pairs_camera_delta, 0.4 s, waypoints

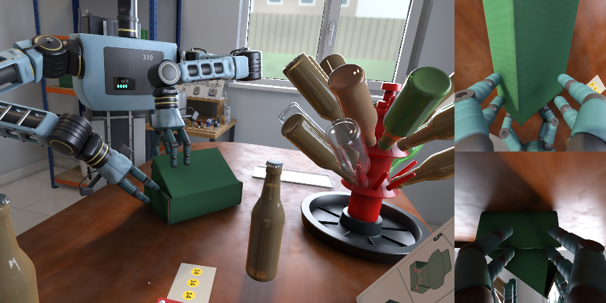R -208 92 755, 52 58 63, -61 -27 75, 46, tips 19 -31 131, 19 31 131, -19 32 131, -19 -32 131. L -146 23 789, 7 99 10, 61 4 -79, 75, tips 18 45 131, 19 -46 131, -19 -47 131, -19 45 131. Base. Camera 1136, 7 -96 -29

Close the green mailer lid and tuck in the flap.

R: position x=-1 y=+10 z=+4 rotation rx=-0.3 ry=-0.5 rz=+1.2 grip=+1 thumb thumb_x=+0 thumb_y=+0 thumb_z=+0 index index_x=+0 index_y=+1 index_z=+0 middle middle_x=+0 middle_y=-5 middle_z=+0 ring ring_x=+0 ring_y=+5 ring_z=+0 | L: position x=+5 y=+9 z=-5 rotation rx=-3.5 ry=+0.5 rz=-2.6 grip=-3 thumb thumb_x=+0 thumb_y=+0 thumb_z=+0 index index_x=+0 index_y=+2 index_z=+0 middle middle_x=+0 middle_y=+2 middle_z=+0 ring ring_x=+0 ring_y=+0 ring_z=+0
